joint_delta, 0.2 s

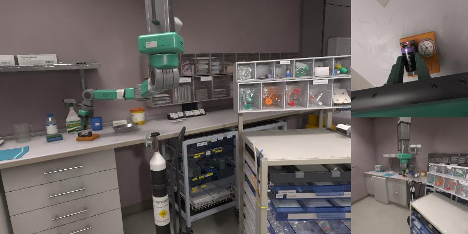R joints -34 75 -81 70 69 -74 10, 220 642 994, -1 33 -94, 100 4 0, 24. Torso joints 212. Base. Camera -1036 -291 1280, 96 23 -18, 22 -97 -6

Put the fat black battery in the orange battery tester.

R500501495500502505502476 T498 B500500500
